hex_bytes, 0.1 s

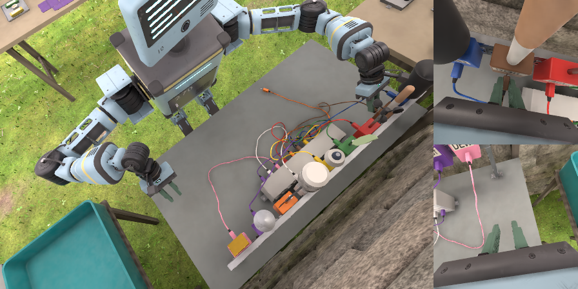R -272 758 151, 31 87 -39, -78 -1 -63, 26. L 472 786 463, 31 87 -38, -78 0 -63, 13. Base. Camera 972, -14 90 40, 99 16 0

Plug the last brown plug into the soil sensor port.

800800800800800800C428247FD81C800800800FFF7FB800803
